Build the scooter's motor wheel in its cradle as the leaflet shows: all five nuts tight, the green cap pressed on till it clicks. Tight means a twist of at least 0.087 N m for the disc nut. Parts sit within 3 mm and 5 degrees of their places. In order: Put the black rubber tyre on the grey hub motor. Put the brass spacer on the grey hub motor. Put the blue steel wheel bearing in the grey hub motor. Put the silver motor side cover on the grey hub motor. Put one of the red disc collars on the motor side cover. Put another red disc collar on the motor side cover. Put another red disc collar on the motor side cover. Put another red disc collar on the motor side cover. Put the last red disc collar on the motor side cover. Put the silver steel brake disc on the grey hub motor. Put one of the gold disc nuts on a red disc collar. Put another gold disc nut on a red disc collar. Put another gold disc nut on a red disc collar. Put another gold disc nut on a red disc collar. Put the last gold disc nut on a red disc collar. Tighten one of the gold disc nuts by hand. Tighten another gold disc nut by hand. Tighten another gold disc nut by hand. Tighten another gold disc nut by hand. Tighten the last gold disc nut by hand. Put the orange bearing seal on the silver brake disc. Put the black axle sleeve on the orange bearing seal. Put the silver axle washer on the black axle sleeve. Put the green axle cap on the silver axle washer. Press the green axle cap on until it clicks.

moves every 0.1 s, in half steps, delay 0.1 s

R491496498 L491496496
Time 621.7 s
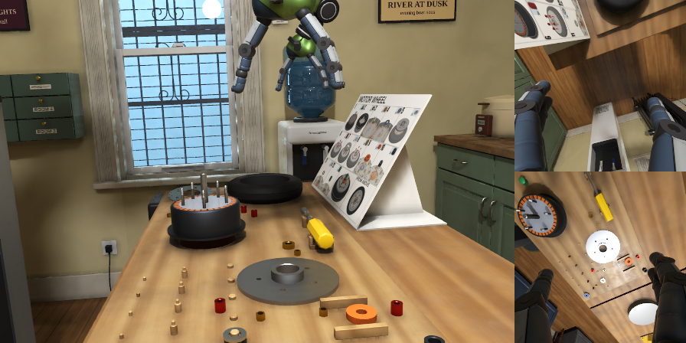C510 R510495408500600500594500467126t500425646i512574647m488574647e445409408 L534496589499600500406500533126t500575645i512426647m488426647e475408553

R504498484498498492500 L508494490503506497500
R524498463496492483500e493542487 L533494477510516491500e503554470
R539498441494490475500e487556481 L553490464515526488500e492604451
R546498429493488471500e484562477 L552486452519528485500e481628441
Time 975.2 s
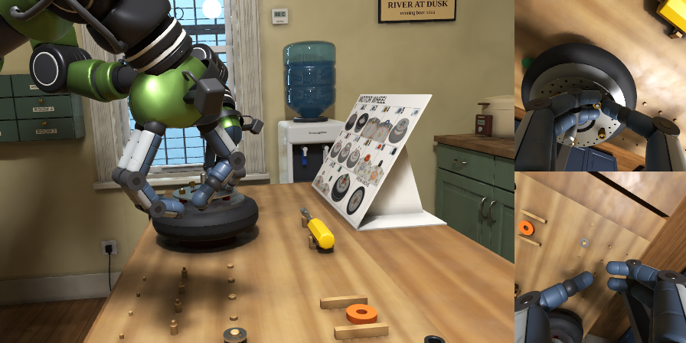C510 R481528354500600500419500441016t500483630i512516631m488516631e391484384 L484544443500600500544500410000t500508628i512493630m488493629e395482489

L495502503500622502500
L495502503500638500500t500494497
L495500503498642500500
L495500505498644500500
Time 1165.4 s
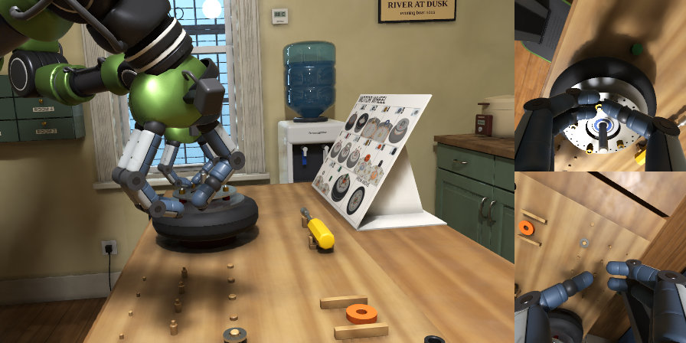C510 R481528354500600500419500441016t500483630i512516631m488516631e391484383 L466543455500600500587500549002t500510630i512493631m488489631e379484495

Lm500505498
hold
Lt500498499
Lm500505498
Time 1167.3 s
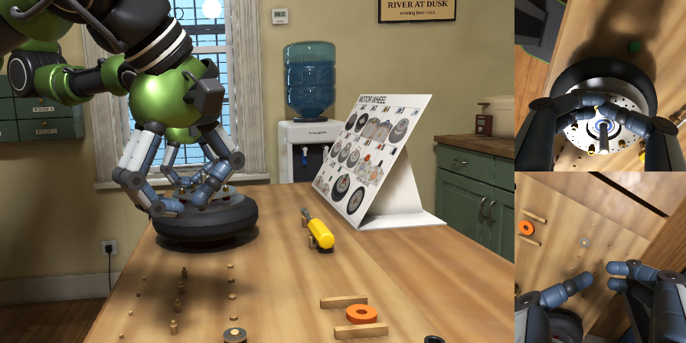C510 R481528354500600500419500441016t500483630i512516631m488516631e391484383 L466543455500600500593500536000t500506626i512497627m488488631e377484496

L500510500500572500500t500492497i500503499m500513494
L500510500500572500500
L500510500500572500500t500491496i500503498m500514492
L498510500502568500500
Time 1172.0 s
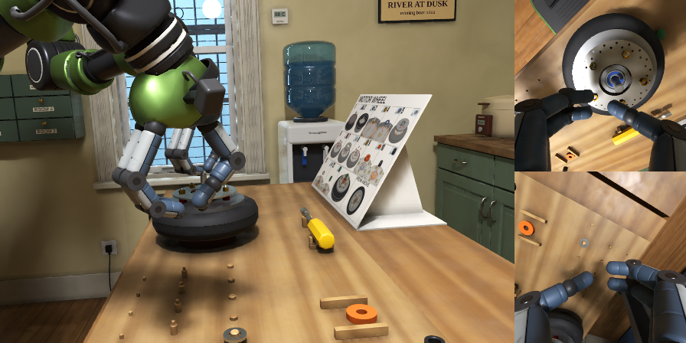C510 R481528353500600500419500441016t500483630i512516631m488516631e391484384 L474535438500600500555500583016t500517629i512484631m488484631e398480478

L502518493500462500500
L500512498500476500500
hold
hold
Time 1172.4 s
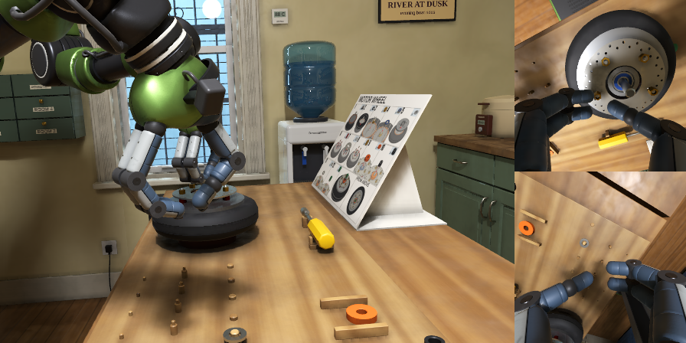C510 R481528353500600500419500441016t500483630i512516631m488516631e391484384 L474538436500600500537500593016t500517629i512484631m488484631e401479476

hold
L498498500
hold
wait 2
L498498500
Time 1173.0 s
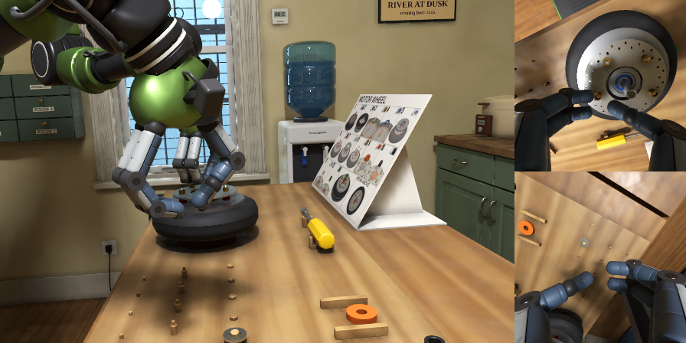C510 R481528353500600500419500441016t500483630i512516631m488516631e391484384 L474537436500600500537500593016t500517629i512484631m488484631e401479476

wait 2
L498510500t500499500i500501500m500501500
L498518500t500497499i500503499m500503499
L498522500t500499500i500501500m500501500
L498520500t500497498i500503499m500503499
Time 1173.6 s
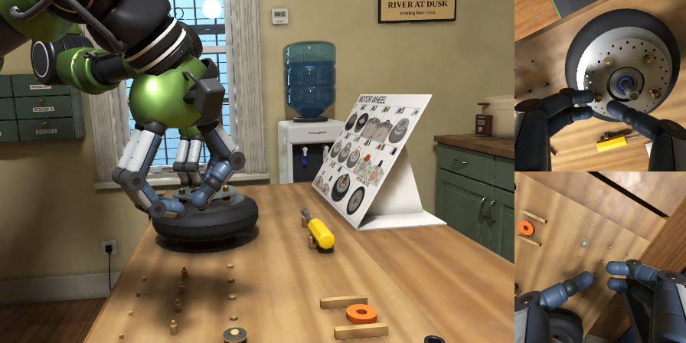C510 R481528353500600500419500441016t500483630i512516631m488516631e391484384 L474540436500600500537500593013t500516629i512486630m488485630e402479475

L499518502t500499500i500501500m500501500
L499518502t500497499i500502499m500502499
Lt500501502i500499501m500500501
hold
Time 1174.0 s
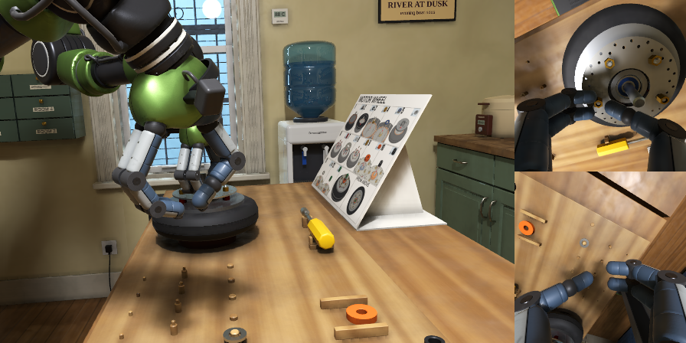C510 R481528353500600500419500441016t500483630i512516631m488516631e391484384 L474543436500600500537500593010t500514628i512487630m488487630e402479475

Lt500501501
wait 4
L497500503
hold
hold
L497500503t500495500i500505500m500505500
L497500505
L497502505t500495500i500506500m500505500
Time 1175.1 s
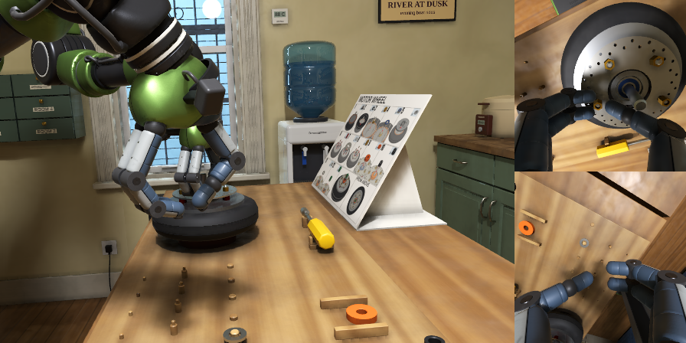C510 R481528353500600500419500441016t500483630i512516631m488516631e391484384 L474543436500600500537500593007t500512630i512488631m488488631e402479475

Lt500495500i500506500m500506500
L499504502t500497500i500503500m500503500
L498504500500508500500t500498498i500502498m500502498
L498504500500544502500t500496497i500503497m500503497
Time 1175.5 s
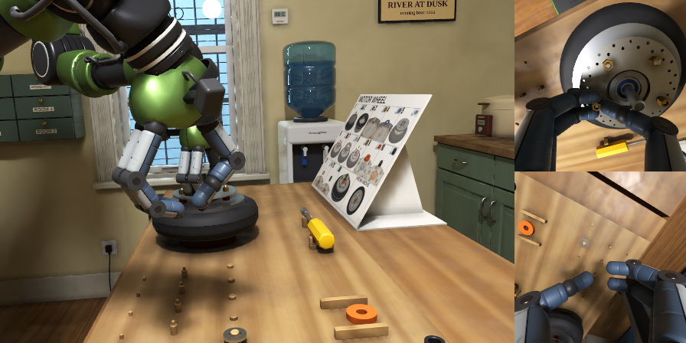C510 R481528354500600500419500441016t500483630i512516631m488516631e391484384 L474543437500600500537500593000t500508629i512493632m488492632e402479475

L498504499499588502500t500494495i500504496m500505496
L500502498498622500500m500504497
L500502498500638498500t500494497i500504498m500504498
L497500497500642498500
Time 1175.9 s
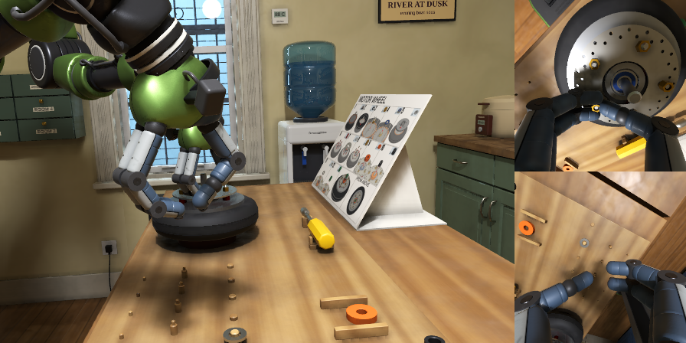C510 R481528354500600500419500441016t500483630i512516631m488516631e391484384 L475544436499600499575501567000t500507627i512495628m488494629e395481481

L495500497500644498500
L495500497500640498500
L495500497499634496500
L496500499497600495500
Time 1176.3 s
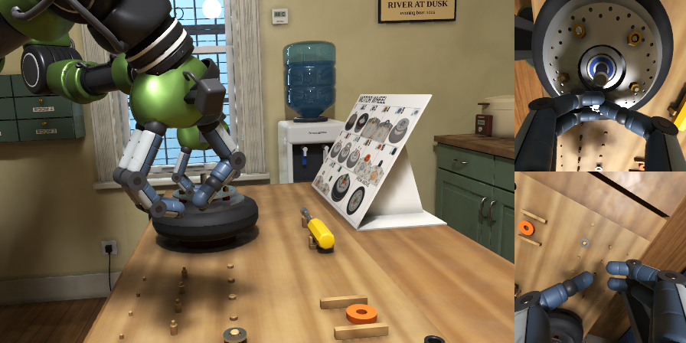C510 R481528354500600500419500441016t500483630i512516631m488516631e391484384 L475544436498600501600502494000t500507627i512496628m488494629e388483488

L494500501497560495500
hold
hold
hold
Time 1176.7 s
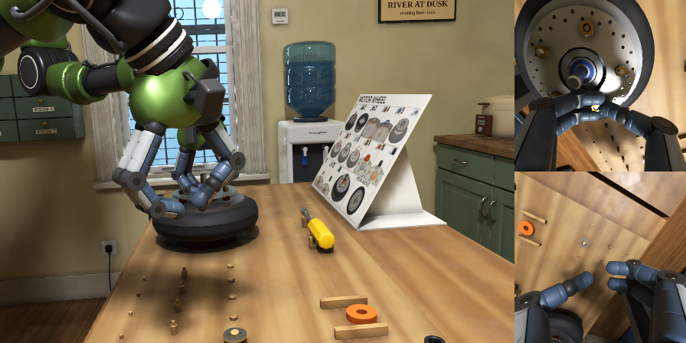C510 R481528353500600500419500441016t500483630i512516631m488516631e391484384 L475544435500600500592500460000t500507628i512496628m488494629e387484490

L495500503500500500500
Lt500495497
L495496503t500499499i500498501m500500499
L495494503500484500500t500504501i500493502m500496501
L493494504500448500500t500506502i500491502m500494501
L495494505500410500500t500506501i500492502m500494501
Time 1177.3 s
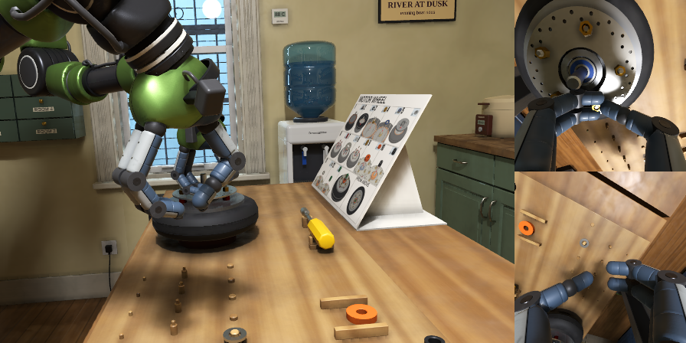C510 R481528353500600500419500441016t500483630i512516631m488516631e391484384 L475544435500600500593500464000t500510629i512493629m488492630e386484490

L497496505500380500500t500504501i500495501m500495501
L501498504500366500500i500498500m500498500
L500498502501358498500t500500501
L500498502501356498500t500499500i500501500m500501500
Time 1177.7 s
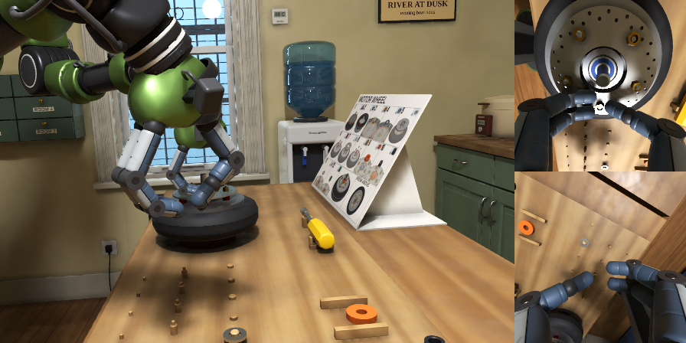C510 R481528354500600500419500441016t500483630i512516631m488516631e391484384 L474543436499600499596502527010t500514630i512487631m488487631e391483485

L499498502502356500500
L497498505502368500500
L497498505502406501500
L497498503502448501500
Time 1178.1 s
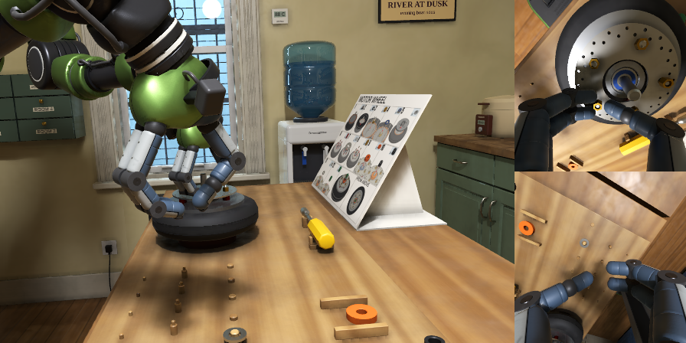C510 R481528353500600500419500441016t500483630i512516631m488516631e391484384 L474543436500600499550501587009t500513630i512488631m488488631e400479477

hold
hold
hold
Lt500499500i500501500m500501500
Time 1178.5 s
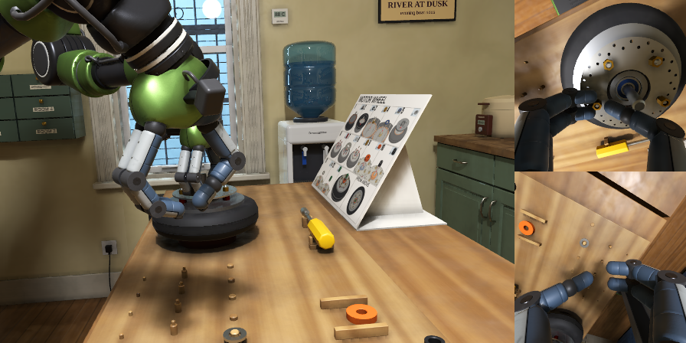C510 R481528354500600500419500441016t500483630i512516631m488516631e391484384 L474543436500600500537500593009t500513630i512488631m488488631e402479475

Lt500495500i500505500m500505500
L498502500m500505500
Lt500495500i500505500m500505500
L498502500t500499500i500502500m500501500
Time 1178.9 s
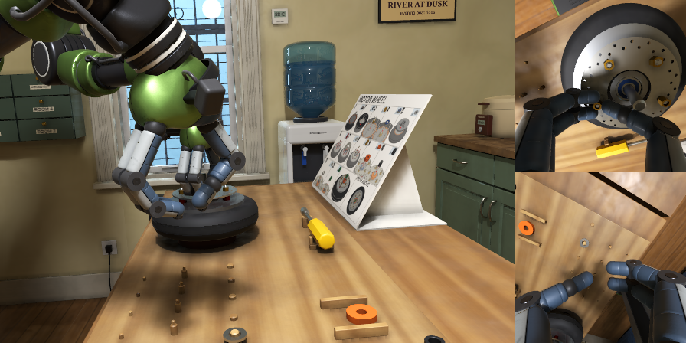C510 R481528354500600500419500441016t500483630i512516631m488516631e391484384 L474543436500600500537500593000t500509630i512492631m488492631e402479475

L498504500t500497498i500501499m500502498
L498506500500508500500t500495496i500503497m500504497
L498504500500546500500t500493495i500504496m500505496
L498504499500588500500i500504497
L498502499500622500500m500504498
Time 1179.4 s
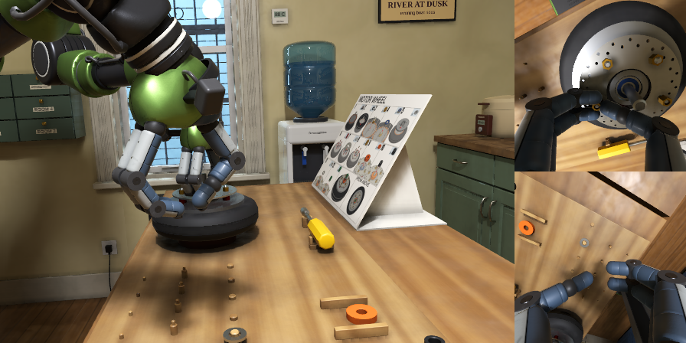C510 R481528354500600500419500441016t500483630i512516631m488516631e391484384 L475544436499600500547500588000t500507627i512494629m488494629e400480477

L498500499500638498500m500503499
L497500497500642498500i500503499
L495500497500644498500
L495500497500640498500
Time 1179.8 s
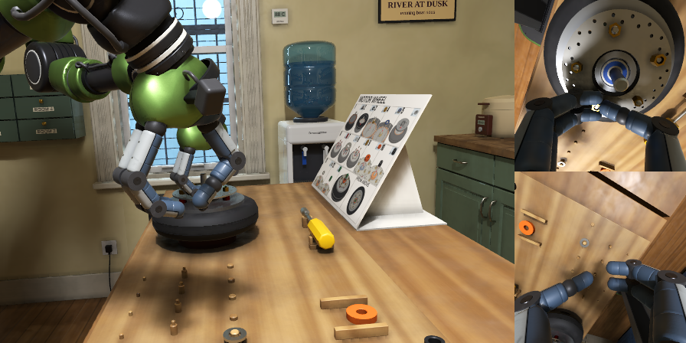C510 R481528354500600500419500441016t500483630i512516631m488516631e391484384 L475544436498600500595502532000t500507627i512494629m488495628e391483485

L496500499497634497500
L496500499497600495500
L496500501497558495500
hold
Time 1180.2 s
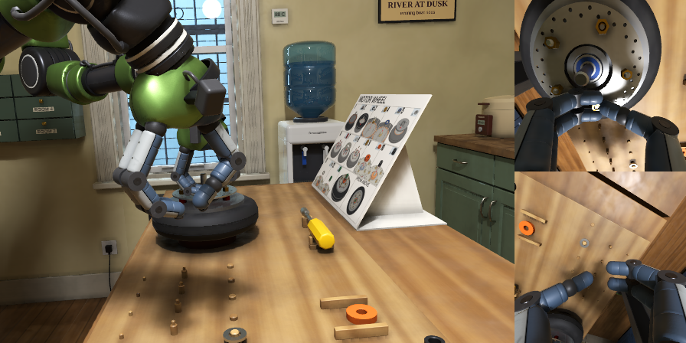C510 R481528353500600500419500441016t500483630i512516631m488516631e391484384 L475544435499600500594501466000t500507627i512494629m488496628e387484490

hold
hold
L497500503500502500500
hold
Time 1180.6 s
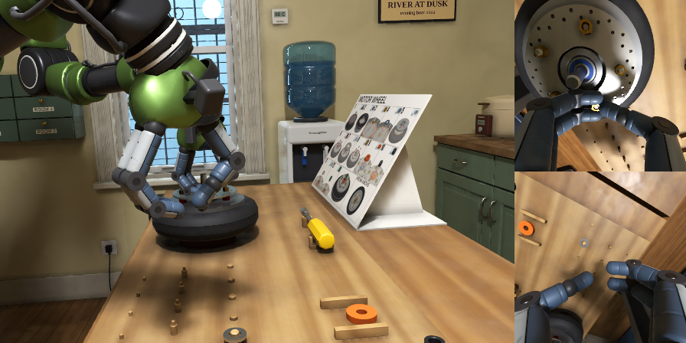C510 R481528353500600500419500441016t500483630i512516631m488516631e391484384 L475544435500600500592500460000t500507627i512494629m488496628e387484490

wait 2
L495496503t500495498
L495492503500494500500t500499500i500499500m500498501
L495492505500460500500t500504501i500495501m500494501
L495494505500420500500t500506502i500494502m500492502
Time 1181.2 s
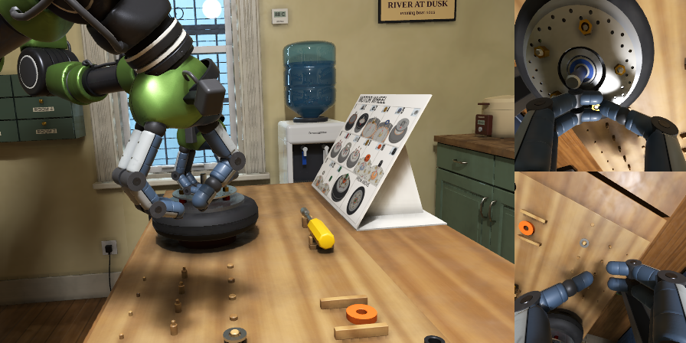C510 R481528353500600500419500441016t500483630i512516631m488516631e391484384 L475544435500600500592500461000t500508628i512493629m488495629e387484490

L495496505500386500500t500505501i500494501m500493501
L499498504500368498500t500504501m500495501
L501498504501360498500i500499500m500499500
L501498504501358498500
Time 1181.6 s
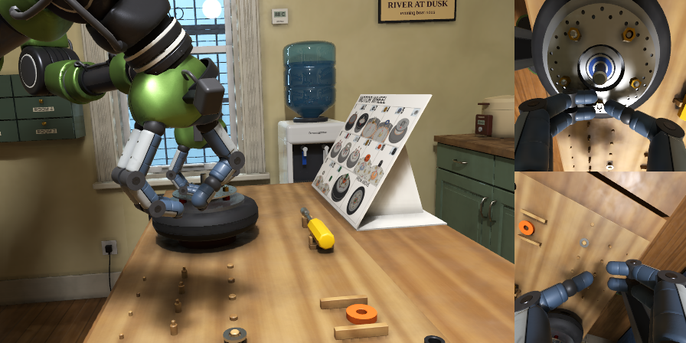C510 R481528354500600500419500441016t500483630i512516631m488516631e391484384 L474543436499600499598501521010t500514630i512487630m488487631e391483485

L499498502502356500500
L497498503502360500500
L497498503502392500500t500499500
L497498503502436500500
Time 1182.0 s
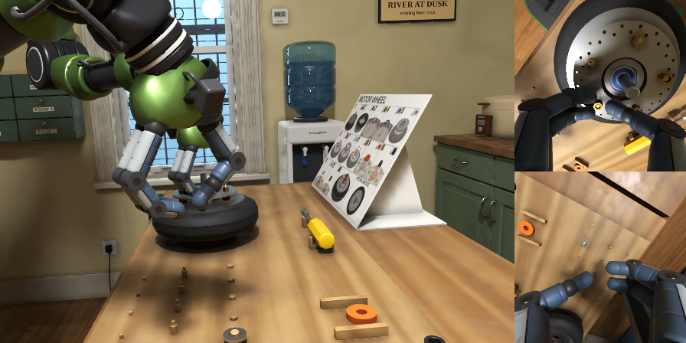C510 R481528353500600500419500441016t500483630i512516631m488516631e391484384 L474543436500600499554501584010t500515630i512487630m488487630e400479477

hold
hold
L499498502
hold
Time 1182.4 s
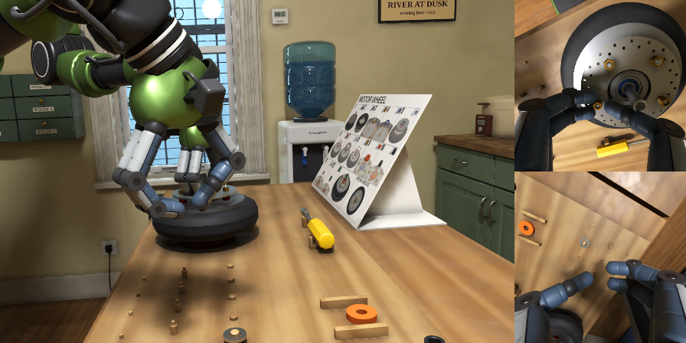C510 R481528354500600500419500441016t500483630i512516631m488516631e391484384 L474543436500600500537500593009t500514630i512488630m488487630e402479475

Lt500495500i500505500m500505500
L498500500
L498502500t500495500i500505500m500505500
Lt500500499i500499500m500505500
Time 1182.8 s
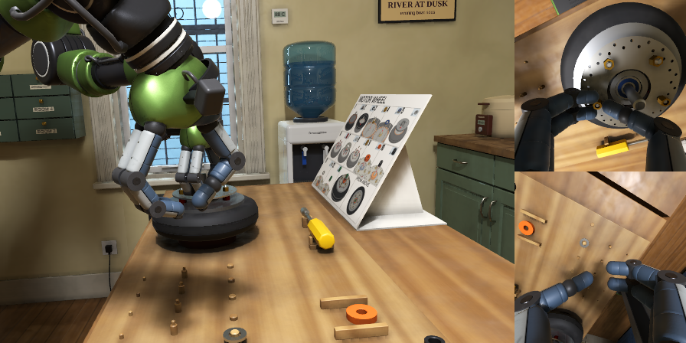C510 R481528353500600500419500441016t500483630i512516631m488516631e391484384 L474543436500600500537500593002t500510630i512491631m488491631e402479475

L498504500t500498498i500501499m500500499
Lt500495497i500503498m500501498
L498504500500516500500t500493496i500506497m500502498
L500504500500558500500t500493496m500503498
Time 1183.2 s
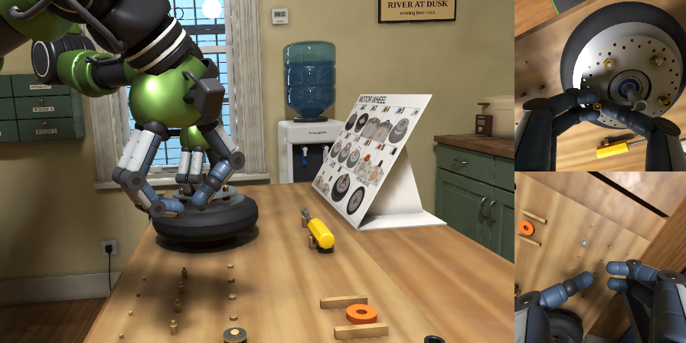C510 R481528354500600500419500441016t500483630i512516631m488516631e391484384 L474544436500600500537500593000t500509628i512491630m488493629e402479475

L500502498500600500500
L500500498500628500500
L499500496500640500500m500503499
L497500497500644498500
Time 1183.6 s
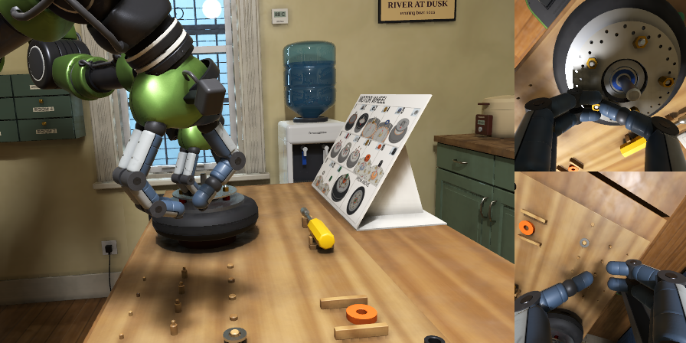C510 R481528354500600500419500441016t500483630i512516631m488516631e391484384 L475544436499600500578501562000t500507627i512493629m488494629e394482482

L497500497500644498500
L495500497497640497500
L496500499497626497500
L498500499497586495500
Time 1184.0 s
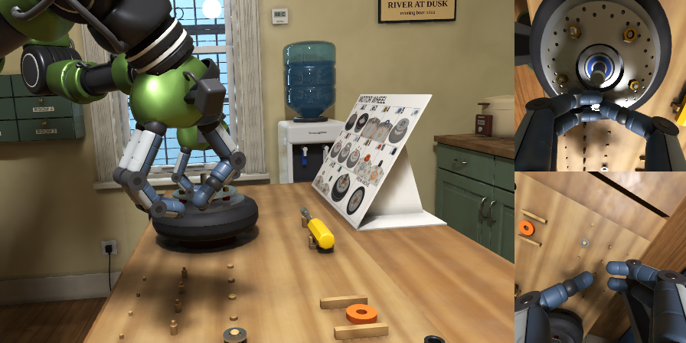C510 R481528354500600500419500441016t500483630i512516631m488516631e391484384 L475544435498600501599502488000t500507627i512494629m488495629e388483488

hold
L496500501499518496500
hold
hold
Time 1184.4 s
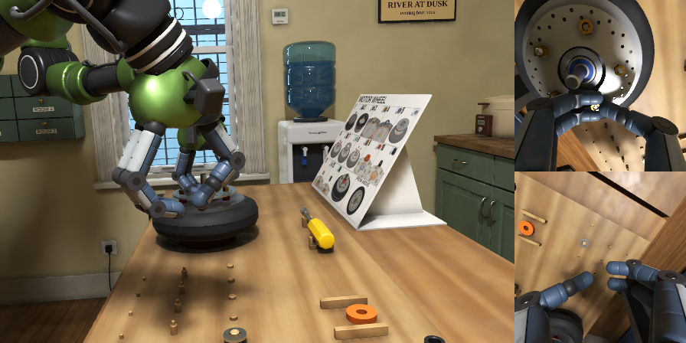C510 R481528353500600500419500441016t500483630i512516631m488516631e391484384 L475544435500600500592500460000t500507627i512494629m488495629e387484490

hold
Lt500495498i500503499
L495496503t500496498i500502499m500501499
L495492503500494500500t500501501i500498501m500497501
L495492503500460500500t500505502i500494502m500493502
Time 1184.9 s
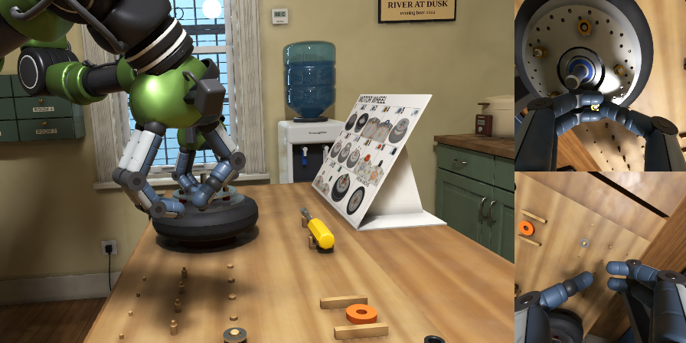C510 R481528353500600500419500441016t500483630i512516631m488516631e391484384 L475544435500600500592500460000t500508628i512495629m488495629e387484490

L495494505500420500500t500506502i500493502m500493502
L495496505500386500500t500506501i500493501m500493501
L499498504500368500500
L500498502501360498500t500501500i500499500m500499500
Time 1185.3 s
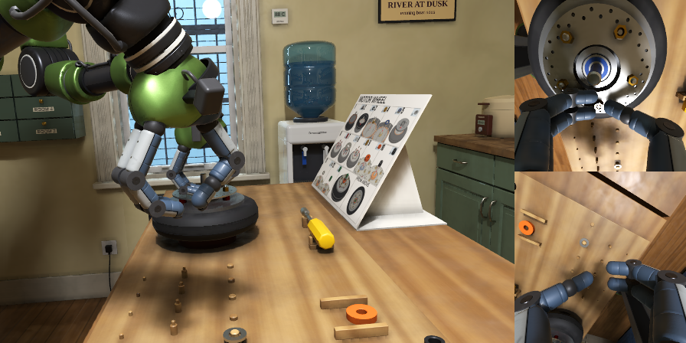C510 R481528354500600500419500441016t500483630i512516631m488516631e391484384 L474543436499600500599501511010t500514630i512487631m488487631e389483487

L500498502501358498500
L499498502502356500500
L497498505502360500500
L497496505502392500500
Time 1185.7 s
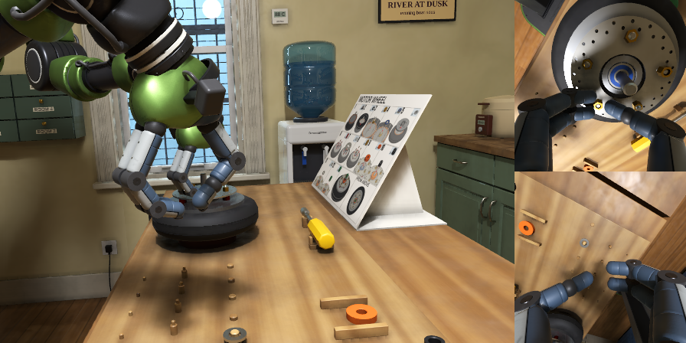C510 R481528353500600500419500441016t500483630i512516631m488516631e391484384 L475543436500600499561501579010t500514629i512487631m488487630e398480478

L497496505502436500500
hold
hold
hold
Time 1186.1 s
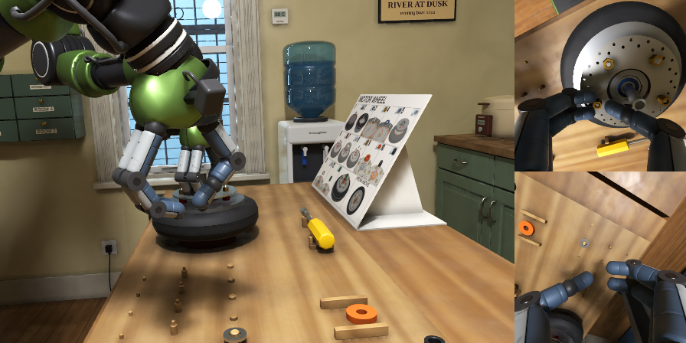C510 R481528354500600500419500441016t500483630i512516631m488516631e391484384 L474543436501600500537500593010t500514630i512487631m488487630e402479476

L498500500500500502500
hold
hold
hold
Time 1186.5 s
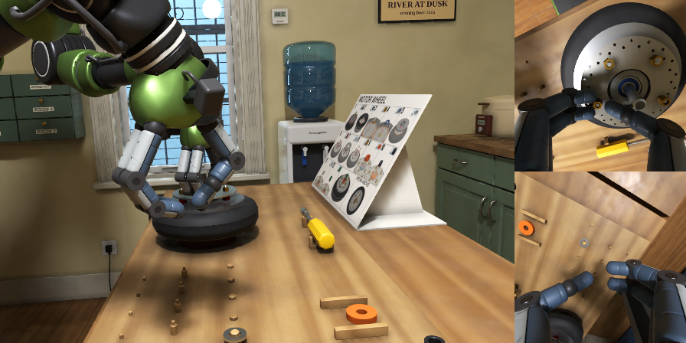C510 R481528353500600500419500441016t500483630i512516631m488516631e391484384 L475543436500600500537500593010t500514630i512487631m488487630e402479475

Lt500495500i500505500m500505500
L497500503
L497502503t500495500i500505500m500505500
L497504503i500505500m500505500
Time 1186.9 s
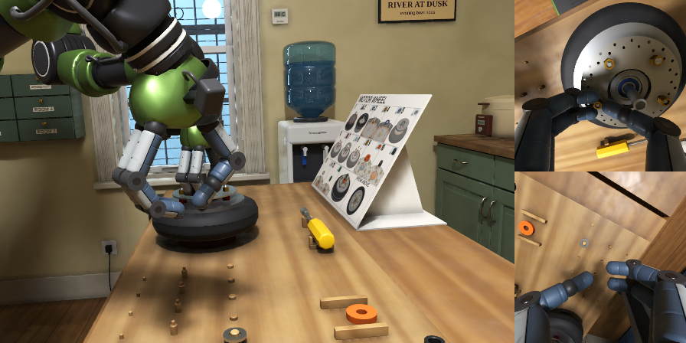C510 R481528353500600500419500441016t500483630i512516631m488516631e391484384 L474543436500600500537500593001t500510630i512491631m488491631e402479475

Lt500499499i500501499m500501499
L498504500500508500500t500496497i500502498m500502498
L498506500500544500500t500494496i500504497m500503497
L498504499500588500500t500493496m500504497
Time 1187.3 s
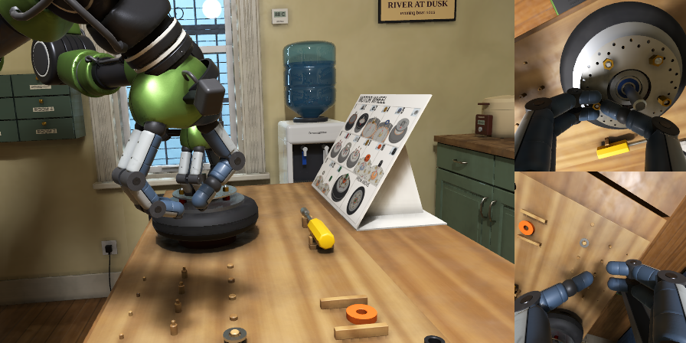C510 R481528354500600500419500441016t500483630i512516631m488516631e391484384 L475544436499600500542500591000t500508628i512493630m488493629e401479476

L498502499498622500500i500504498m500504498
L498500499500638498500
L497500497500642498500
L497500497499644496500
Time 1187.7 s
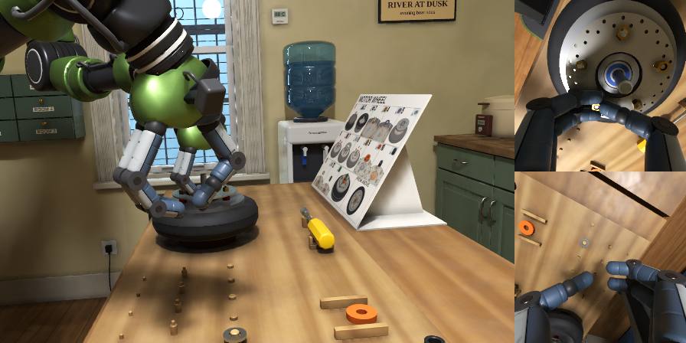C510 R481528354500600500419500441016t500483630i512516631m488516631e391484384 L475544436498600500591501542000t500507627i512494629m488495629e393482483

L495500497500640498500
L496500499497634497500
L496500499497600497500
L496500501497558495500
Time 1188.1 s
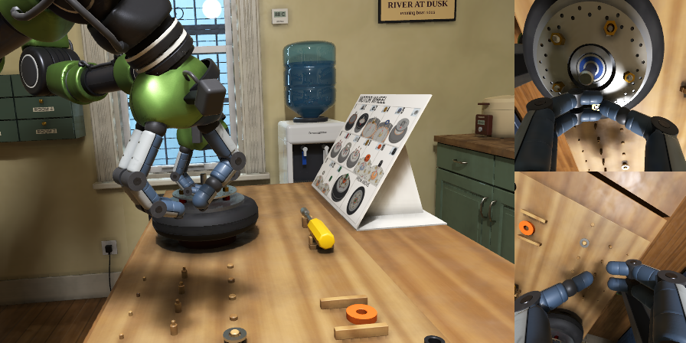C510 R481528353500600500419500441016t500483630i512516631m488516631e391484384 L475544435498600500595502470000t500507628i512494629m488495629e387483489

L496500501499524496500
hold
hold
hold
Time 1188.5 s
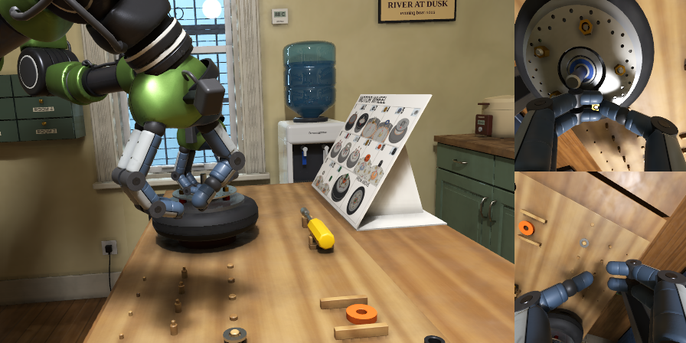C510 R481528353500600500419500441016t500483630i512516631m488516631e391484384 L475544435500600500592500460000t500507628i512494629m488495629e387484490

L497496503
L495494503500494500500t500499499i500500499m500499500
L495494503500460500500t500504501i500496501m500494502
L495494505500422500500t500506502i500494501m500493502
L497496505500386500500t500506501i500494501m500493501
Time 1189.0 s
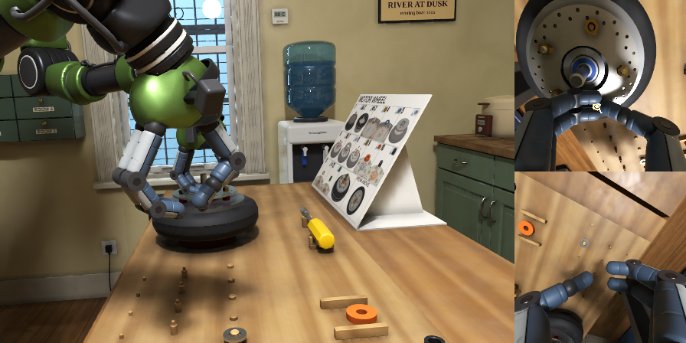C510 R481528353500600500419500441016t500483630i512516631m488516631e391484384 L475543435499600500597501476003t500511629i512491630m488491630e387484489

L499496504500368498500t500504501m500496501
L501498504500360498500t500503500m500499500
L501498504501358498500
L499498504502356500500t500499500
